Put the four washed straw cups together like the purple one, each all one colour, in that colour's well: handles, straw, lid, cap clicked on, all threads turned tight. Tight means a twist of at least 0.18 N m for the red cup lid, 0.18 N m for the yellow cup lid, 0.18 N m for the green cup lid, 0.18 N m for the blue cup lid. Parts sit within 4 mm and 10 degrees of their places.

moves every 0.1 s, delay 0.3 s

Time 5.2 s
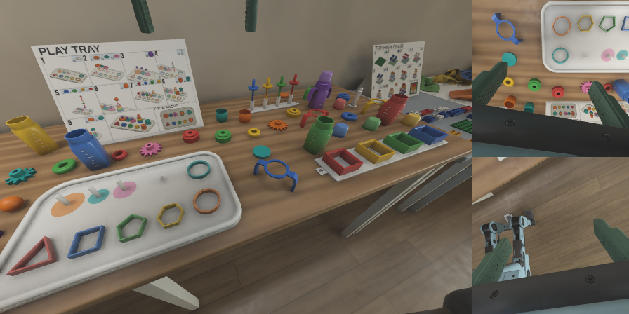C543 R598519288500600500599500512110e624484218 L489505313500600499401500488110e437486269 E493543

hold
R500497500e503501502 L500497500
R500491499e508500504 L500491499e501490497
R500483499e510495505 L500483498e502482495
R500477499e508489506 L500476498501500500500e505478494
R500475500501500500500e505486505 L500474500e508478494
R500478500e503485503 L500477500e506480496
R500480500e502484502 L500479500e505481497
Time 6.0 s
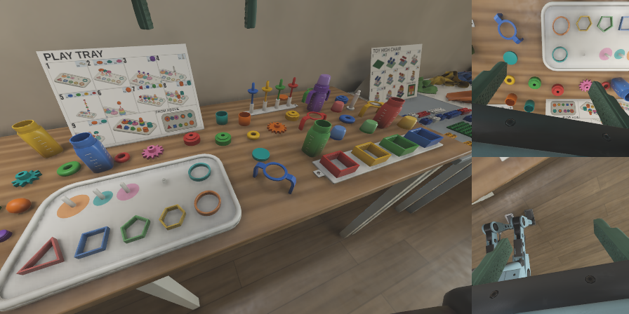C543 R598517289500600500599500512110e627488222 L488503313500600500401500488110e438485268 E493543

R500482500e502484503 L500482501e504481497
R500481500e502483503 L500482501e504481497
R500481501e502483503 L500482501e503481497
R500484501499500500500e503484503 L500485501e501482498
R500491501e504488504 L500492501499500500500e498486500
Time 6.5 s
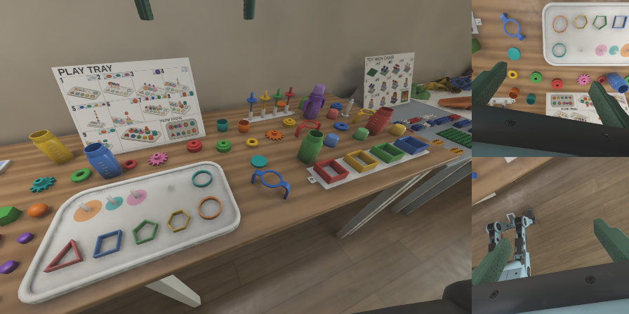C543 R598516292500600501599500512110e628490226 L488502316500600500401500488110e441485269 E493543

R500499501e504496503 L500499502
hold
hold
R500498500
hold
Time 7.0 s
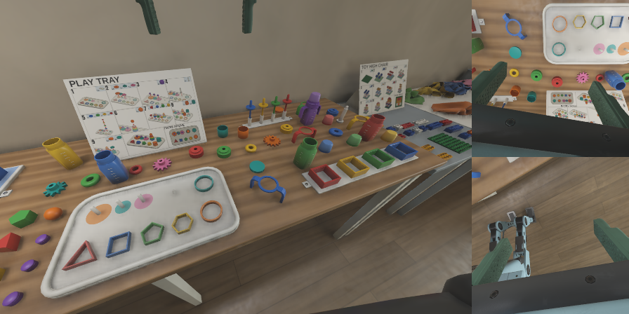C543 R598520295500600499599500512110e629492229 L488506319500600499401499488110e440487271 E493543

hold
R501500500
R504500500501501502500
R506501500501501503500
R508502500501501504500
R510503500502501506500e508511494
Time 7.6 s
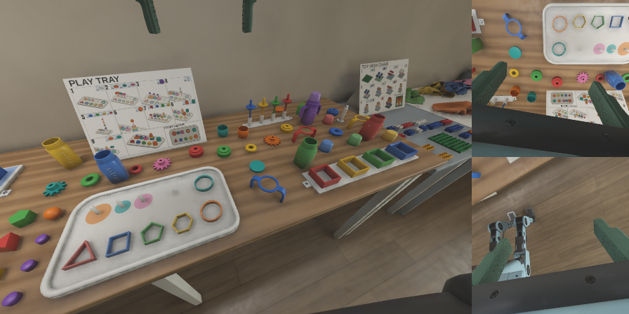C543 R598519295500600500599500512110e630493229 L488506319500600499401499488110e441487271 E493543

R512504500503500507500e510514492
R514505500503500508500e511517494
R514506501503500509500e513521495
R514508503503500510500e513523496
R514510504504500511500e514527497
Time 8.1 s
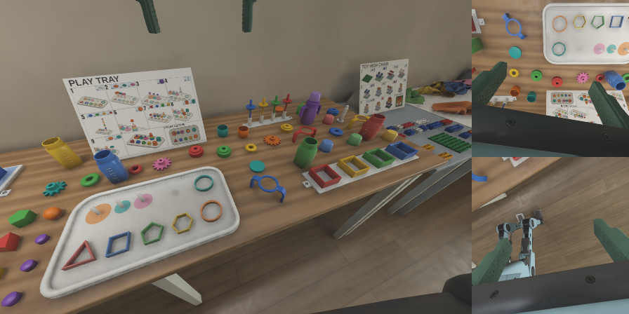C543 R604521295489599504599510511110e635500226 L488505319500600499401500488110e441487271 E493543

R513512506504499512500e514529499
R512514507504497513500e513531502
R509516510504496513500e511532505
R505517513504496513500
R501517515505495513500
